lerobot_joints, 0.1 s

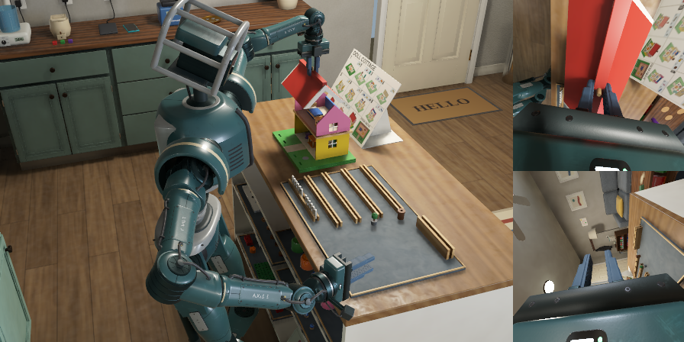R joints 38 84 -67 109 42 28 -61, 489 -287 275, 74 68 -1, -1 0 -100, 24. L joints 43 99 -32 65 -88 102 86, 278 705 341, 0 1 -100, 89 45 0, 17. Torso joints 470. Base. Camera 415 -1360 1213, -15 83 -54, 99 16 -2
{"right_j1.pos": 38.1, "right_j2.pos": 83.8, "right_j3.pos": -67.0, "right_j4.pos": 109.1, "right_j5.pos": 42.3, "right_j6.pos": 28.5, "right_j7.pos": -60.6, "right_grip.pos": 22, "left_j1.pos": 42.5, "left_j2.pos": 99.2, "left_j3.pos": -32.5, "left_j4.pos": 64.8, "left_j5.pos": -88.5, "left_j6.pos": 102.0, "left_j7.pos": 86.0, "left_grip.pos": 16, "t1.pos": 469.6, "forward.pos": 0.0, "left.pos": 0.0, "turn_left.pos": 0.0}

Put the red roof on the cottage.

{"right_j1.pos": 38.1, "right_j2.pos": 83.8, "right_j3.pos": -67.1, "right_j4.pos": 109.1, "right_j5.pos": 42.3, "right_j6.pos": 28.6, "right_j7.pos": -60.6, "right_grip.pos": 22, "left_j1.pos": 43.1, "left_j2.pos": 86.0, "left_j3.pos": -20.9, "left_j4.pos": 55.2, "left_j5.pos": -106.0, "left_j6.pos": 105.8, "left_j7.pos": 81.8, "left_grip.pos": 0, "t1.pos": 469.7, "forward.pos": -0.1, "left.pos": 0.1, "turn_left.pos": 0.0}
